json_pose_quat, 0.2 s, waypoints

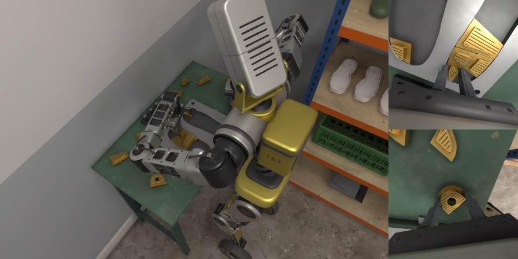R 250 -286 29, 0 0 -100, -94 -34 0, 52. L 410 -11 48, 0 0 -100, -21 98 0, 25. Base. Camera -154 539 1169, 36 -43 -83, -83 -55 -8
{"right": {"position": [0.250, -0.286, 0.029], "rotation": [0.002, 0.818, -0.576, -0.002], "gripper": 0.052}, "left": {"position": [0.410, -0.011, 0.048], "rotation": [0.001, 0.105, -0.994, 0.000], "gripper": 0.025}, "base": [0.000, 0.000, 0.000]}

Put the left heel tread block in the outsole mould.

{"right": {"position": [0.251, -0.281, 0.053], "rotation": [-0.002, 0.808, -0.590, 0.001], "gripper": 0.042}, "left": {"position": [0.412, -0.009, 0.061]}}
